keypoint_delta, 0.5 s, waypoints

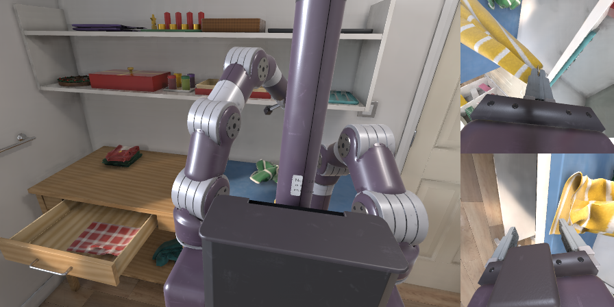R 287 754 838, -4 75 66, -4 -66 75, 86. L 280 283 1005, 46 51 73, -2 -81 58, 3. Base. Camera 1537, 0 42 91, 100 -1 0

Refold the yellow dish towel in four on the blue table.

R498503488500490512501508490 L500500499500496504500503499 B500500500
